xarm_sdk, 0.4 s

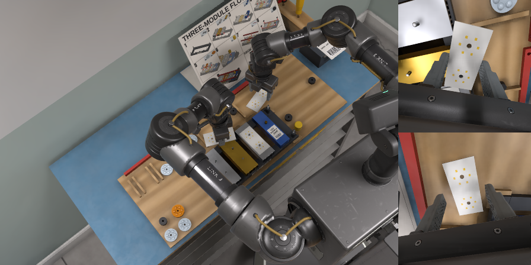R 583 -108 52, 0 0 -100, -94 -34 0, 63. L 516 128 90, 1 0 -100, 93 -37 1, 49. Base. Camera -57 468 1499, 40 -18 -90, -57 -82 -9
right.set_servo_cartesian([582.8, -107.9, 51.6, -179.9, -0.1, -70.3])
right.set_gripper_position(486)
left.set_servo_cartesian([515.9, 127.9, 89.9, 179.6, -0.2, 68.5])
left.set_gripper_position(378)
base.move(0.0, 0.0, 0.0)

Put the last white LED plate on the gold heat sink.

right.set_servo_cartesian([582.9, -108.3, 51.5, -179.9, -0.1, -70.3])
left.set_servo_cartesian([448.1, 173.1, 87.7, 179.8, 0.2, 24.5])
left.set_gripper_position(301)
